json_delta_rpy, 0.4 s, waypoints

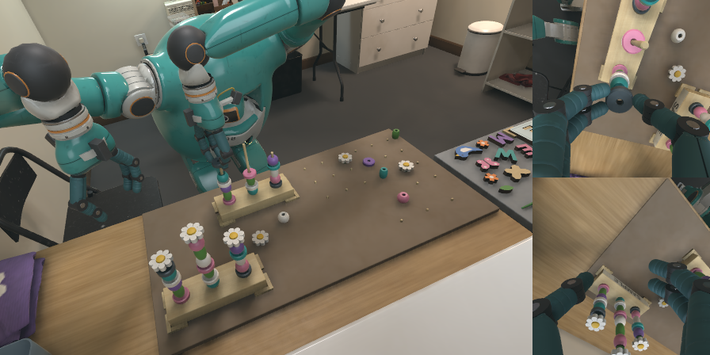R 401 -382 215, -1 1 -100, -54 84 1, 60, tips 0 -39 145, 12 38 147, -12 38 146. L 371 -167 175, 1 0 -100, 100 5 1, 24, tips 0 21 146, 12 -20 146, -12 -22 147. Base. Camera 909 -345 581, -67 35 -65, 55 83 -12

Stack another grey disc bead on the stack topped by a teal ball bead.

{"right": {"position": {"x": -0.4, "y": -0.2, "z": 0.0}, "rotation": {"roll": 0.4, "pitch": 0.1, "yaw": 0.1}, "thumb": {"thumb_x": 0.0, "thumb_y": -0.2, "thumb_z": 0.0}, "index": {"index_x": 0.0, "index_y": 0.4, "index_z": 0.0}, "middle": {"middle_x": 0.0, "middle_y": 0.2, "middle_z": 0.8}}, "left": {"position": {"x": -0.8, "y": 0.6, "z": -21.2}, "rotation": {"roll": 0.3, "pitch": -0.2, "yaw": -0.1}, "grip": 0.08, "thumb": {"thumb_x": 0.0, "thumb_y": -3.0, "thumb_z": -1.0}, "index": {"index_x": 0.0, "index_y": 2.0, "index_z": 0.3}, "middle": {"middle_x": 0.0, "middle_y": 3.4, "middle_z": 0.1}}, "base": {"forward": 0.1, "left": -0.4, "turn_left": 0.0}}
